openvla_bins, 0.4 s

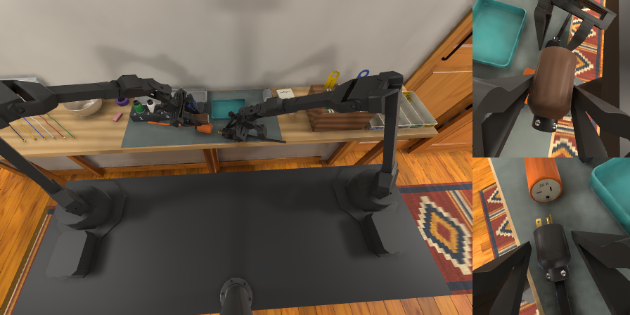R -38 -107 812, -63 29 72, 17 -85 49, 49. L -143 -142 727, 62 36 70, 5 87 -49, 41. Camera 1490, 0 -50 -86

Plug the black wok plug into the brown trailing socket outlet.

126 130 130 128 128 129 149 128 128 128 128 128 128 118
